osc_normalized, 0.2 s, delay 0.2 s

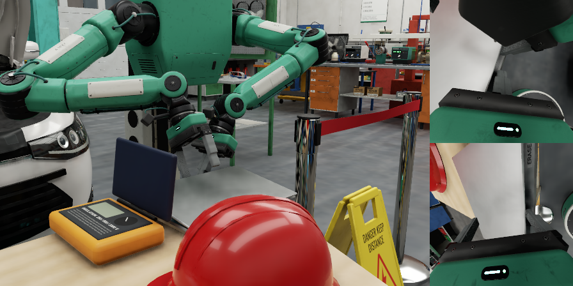R 499 -335 825, 48 -4 -87, -87 6 -49, 110. L 440 -277 779, 7 -59 -81, -99 -10 -1, 0. Camera 1227 -1020 1109, -69 69 -22, 71 70 0

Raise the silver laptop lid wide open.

[-0.007, -0.002, -0.003, 0.000, 0.000, 0.000, -0.99, -0.007, 0.011, 0.006, 0.000, 0.000, 0.000, 0.99]
